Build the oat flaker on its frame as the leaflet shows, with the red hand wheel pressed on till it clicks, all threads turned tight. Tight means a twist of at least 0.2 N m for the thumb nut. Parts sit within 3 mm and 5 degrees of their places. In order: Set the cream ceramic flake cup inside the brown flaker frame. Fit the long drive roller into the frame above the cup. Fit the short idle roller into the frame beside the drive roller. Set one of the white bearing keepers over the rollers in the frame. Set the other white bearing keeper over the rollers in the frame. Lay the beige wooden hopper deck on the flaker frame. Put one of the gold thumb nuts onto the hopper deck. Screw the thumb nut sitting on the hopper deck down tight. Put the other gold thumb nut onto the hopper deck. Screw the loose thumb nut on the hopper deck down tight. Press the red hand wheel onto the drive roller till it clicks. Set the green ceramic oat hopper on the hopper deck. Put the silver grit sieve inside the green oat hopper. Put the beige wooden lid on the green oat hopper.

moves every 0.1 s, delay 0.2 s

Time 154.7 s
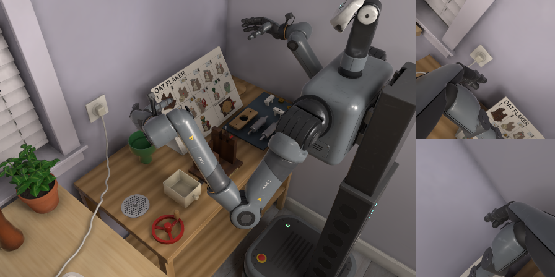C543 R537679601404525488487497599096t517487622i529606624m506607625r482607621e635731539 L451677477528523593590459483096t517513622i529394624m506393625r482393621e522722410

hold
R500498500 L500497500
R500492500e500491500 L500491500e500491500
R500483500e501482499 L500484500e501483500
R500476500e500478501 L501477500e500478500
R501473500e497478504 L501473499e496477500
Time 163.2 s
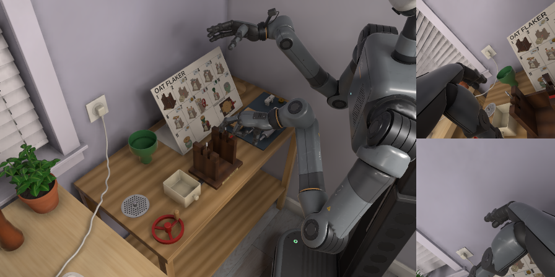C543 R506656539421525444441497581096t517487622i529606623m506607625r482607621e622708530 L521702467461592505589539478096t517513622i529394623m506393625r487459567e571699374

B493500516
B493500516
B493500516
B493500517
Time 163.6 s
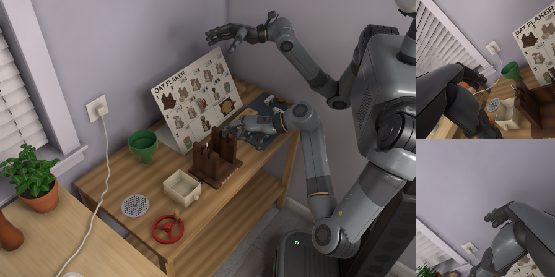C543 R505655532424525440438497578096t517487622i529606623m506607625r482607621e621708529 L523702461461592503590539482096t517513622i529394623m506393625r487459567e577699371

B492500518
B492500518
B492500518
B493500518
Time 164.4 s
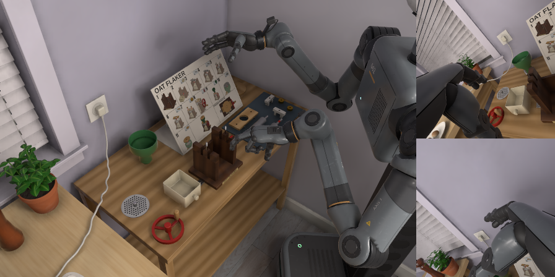C543 R504655517431525432430497571096t517487622i529606623m506607625r482607621e619708526 L529702449461592499592539491096t517513622i529394623m506393625r487459567e592699364

B493500515
B494500514
B495500513
B495500512
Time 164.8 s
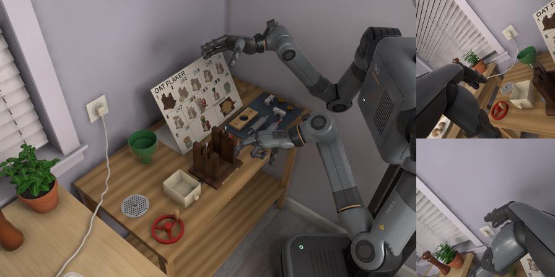C543 R504655510434525429426497568096t517487622i529606623m506607625r482607621e619708525 L532702443461592497592539496096t517513622i529394623m506393625r487459567e599699362

B495500511
B496500509
B497500508
B497500506
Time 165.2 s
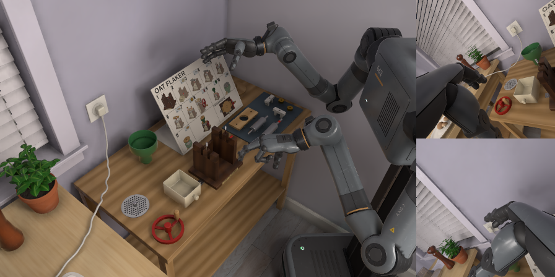C543 R504655505436525427424497565096t517487622i529606623m506607625r482607621e618708524 L534702439461592496592539499096t517513622i529394623m506393625r487459567e604699360

B497500505
B498500504
hold
hold
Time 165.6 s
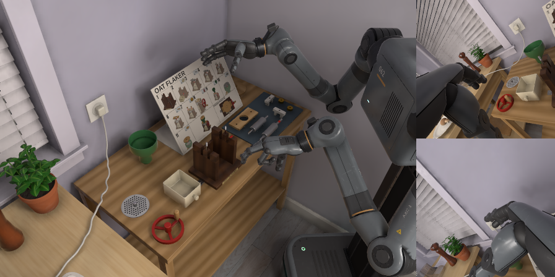C543 R504655503438525426423497564096t517487622i529606623m506607625r482607621e618708524 L535702437461592495592539500096t517513622i529394623m506393625r487459567e606699360

hold
hold
hold
hold
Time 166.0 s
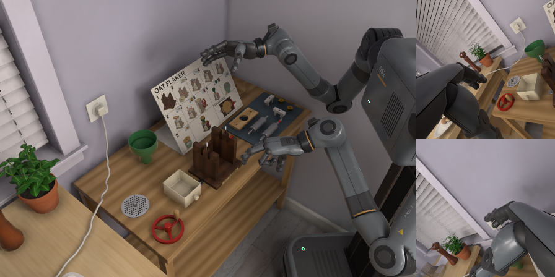C543 R504655502438525426423497563096t517487622i529606623m506607625r482607621e618708524 L536702437461592495592539501096t517513622i529394623m506393625r487459567e606699359

hold
hold
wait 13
B501500502
B504500510
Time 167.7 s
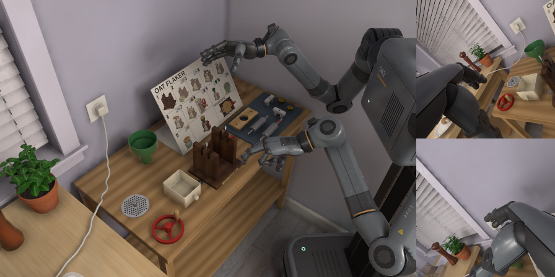C543 R504655503438525426423497564096t517487622i529606623m506607625r482607621e618708524 L536702437461592495592539501096t517513622i529394623m506393625r487459567e606699360

B508500523
B512500538
R497501497 L498501498 B517501550
B521501559
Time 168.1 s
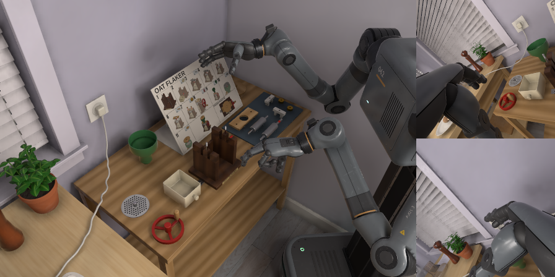C543 R500655497441525423420497560096t517487622i529606623m506607625r482607621e610708521 L534702432461592493592539505096t517513622i529394623m506393625r487459567e609699357

B523501566
L500500499 B525502571
R501499499 L501500499 B526502576
B526502575
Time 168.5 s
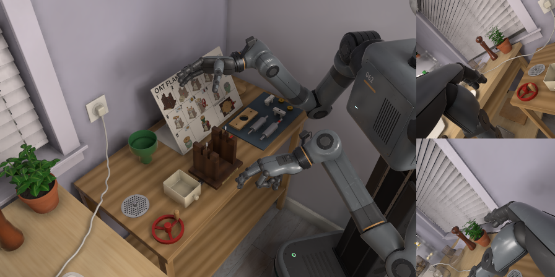C543 R484656467456525414411497545096t517487622i529606623m506607625r482607621e587708511 L529702410463592487590539521096t517513622i529394623m506393625r487459567e618699350

B526502572
B524502567
B521502560
B518501551
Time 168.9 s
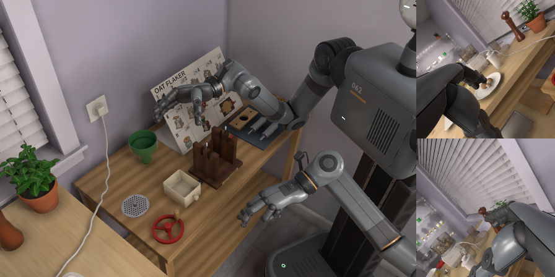C543 R473655427477525406403497523096t517487622i529606623m506607625r482607621e563708494 L530702382467592479582539541096t517513622i529394623m506393625r487459567e629699343

R501499502 B515501540
L501499502 B510501528
R500500502 B505501515
R501499504 L500499502 B505501504
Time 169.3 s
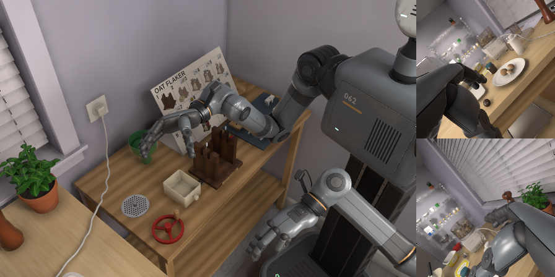C543 R470655401491525404400497509096t517487622i529606623m506607625r482607621e552708482 L534702365471592474576539553096t517513622i529394623m506393625r487459567e636699341

B515500500
B529500499
B543500499
R493505493 B552500499
